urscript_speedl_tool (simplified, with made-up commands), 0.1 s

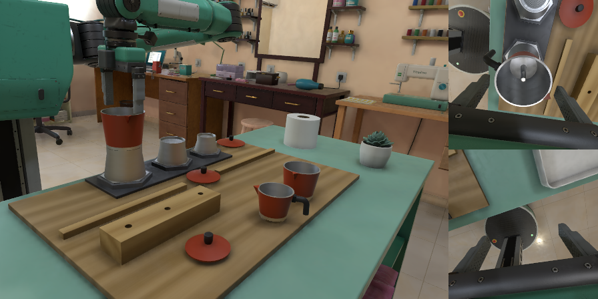R -521 70 497, 0 100 -1, -74 0 -67, 110. L -218 134 707, 0 100 0, 76 0 -65, 105. Base. Camera 337, 2 31 95, 100 -6 0

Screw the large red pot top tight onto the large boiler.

right: speedl(in_tool([0.000, 0.000, 0.000, 0.00, 0.00, 0.00]), a=5)
right: rq_move(0)
left: speedl(in_tool([-0.001, 0.000, 0.076, 0.02, 0.01, -0.46]), a=5)
left: rq_move(12)
set_base([0.000, 0.000, 0.00])
